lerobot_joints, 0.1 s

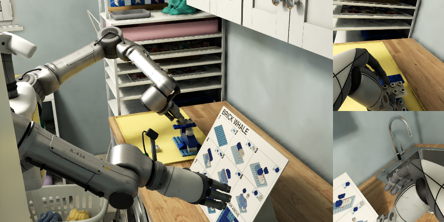R joints 24 133 -55 119 -41 -10 -129, 537 -514 244, 67 47 -57, 57 -82 0, 49, tips 13 18 134, 25 83 135, 7 84 136, -11 84 131. L joints 104 47 -101 101 -118 94 -3, 677 193 118, 64 -2 -77, -4 -100 0, 13, tips 16 -31 122, 18 -71 124, 7 -49 68, -11 -46 61. Torso joints 699. Base. Camera 221 -1362 796, 22 90 -36, 97 -25 -4
{"right_j1.pos": 23.8, "right_j2.pos": 133.0, "right_j3.pos": -55.5, "right_j4.pos": 118.7, "right_j5.pos": -41.5, "right_j6.pos": -10.0, "right_j7.pos": -129.0, "right_grip.pos": 48, "right_thumb_x.pos": 13.2, "right_thumb_y.pos": 17.9, "right_thumb_z.pos": 134.2, "right_index_x.pos": 24.6, "right_index_y.pos": 83.2, "right_index_z.pos": 135.3, "right_middle_x.pos": 6.6, "right_middle_y.pos": 84.0, "right_middle_z.pos": 135.8, "right_ring_x.pos": -11.2, "right_ring_y.pos": 84.3, "right_ring_z.pos": 131.4, "left_j1.pos": 103.7, "left_j2.pos": 47.5, "left_j3.pos": -100.9, "left_j4.pos": 101.0, "left_j5.pos": -118.4, "left_j6.pos": 94.5, "left_j7.pos": -3.5, "left_grip.pos": 13, "left_thumb_x.pos": 16.4, "left_thumb_y.pos": -30.7, "left_thumb_z.pos": 122.4, "left_index_x.pos": 17.8, "left_index_y.pos": -71.2, "left_index_z.pos": 124.0, "left_middle_x.pos": 7.0, "left_middle_y.pos": -48.9, "left_middle_z.pos": 67.9, "left_ring_x.pos": -10.7, "left_ring_y.pos": -46.2, "left_ring_z.pos": 60.6, "t1.pos": 699.5, "forward.pos": 0.0, "left.pos": 0.0, "turn_left.pos": 0.0}

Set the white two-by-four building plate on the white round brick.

{"right_j1.pos": 23.9, "right_j2.pos": 133.0, "right_j3.pos": -55.5, "right_j4.pos": 118.8, "right_j5.pos": -41.5, "right_j6.pos": -9.9, "right_j7.pos": -128.9, "right_grip.pos": 47, "right_thumb_x.pos": 13.1, "right_thumb_y.pos": 18.3, "right_thumb_z.pos": 134.2, "right_index_x.pos": 24.6, "right_index_y.pos": 83.4, "right_index_z.pos": 135.4, "right_middle_x.pos": 6.9, "right_middle_y.pos": 84.1, "right_middle_z.pos": 135.3, "right_ring_x.pos": -11.3, "right_ring_y.pos": 84.8, "right_ring_z.pos": 131.3, "left_j1.pos": 103.2, "left_j2.pos": 43.9, "left_j3.pos": -100.2, "left_j4.pos": 97.5, "left_j5.pos": -118.5, "left_j6.pos": 94.8, "left_j7.pos": -3.0, "left_grip.pos": 0, "left_thumb_x.pos": 17.3, "left_thumb_y.pos": -42.9, "left_thumb_z.pos": 118.9, "left_index_x.pos": 19.7, "left_index_y.pos": -59.5, "left_index_z.pos": 119.4, "left_middle_x.pos": 7.0, "left_middle_y.pos": -49.0, "left_middle_z.pos": 68.0, "left_ring_x.pos": -10.7, "left_ring_y.pos": -45.9, "left_ring_z.pos": 60.8, "t1.pos": 699.5, "forward.pos": -0.1, "left.pos": 0.1, "turn_left.pos": 0.0}
